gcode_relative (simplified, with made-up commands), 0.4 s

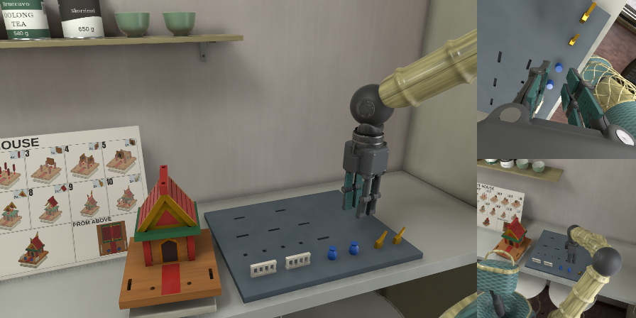R 612 -156 140, 0 1 -100, -98 -22 0, 29. Camera -17 289 535, 90 -23 -36, -25 -97 -2

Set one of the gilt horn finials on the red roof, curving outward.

G91 G1 X-6.5 Y-54.9 Z-44.4 A-0.2 B-0.1 C-8.5 S28.7
